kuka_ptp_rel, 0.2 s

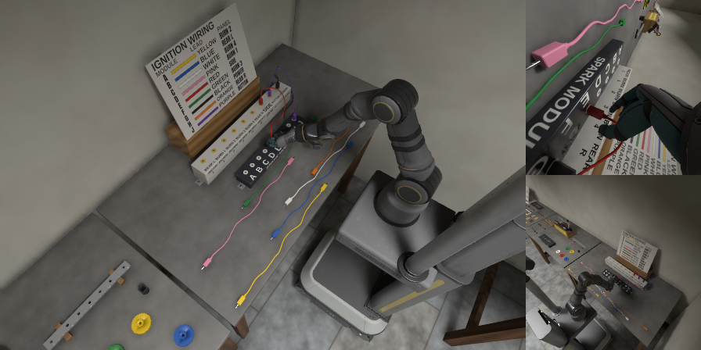R joints 2 30 -8 125 -50 -48 -43, 552 11 935, 81 -20 -55, 25 97 2, 16, tips 12 19 104, 12 60 105, 6 37 61. Torso joints 579. Base. Camera 149 630 1873, 31 -43 -85, -81 -59 1

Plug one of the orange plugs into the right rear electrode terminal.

PTP_REL {A1 -0.14, A2 -1.34, A3 -0.03, A4 1.33, A5 0.03, A6 0.11, A7 -0.12}
GRIP(16.0)
SET_middle({middle_x 0.0, middle_y -0.1, middle_z 1.4})
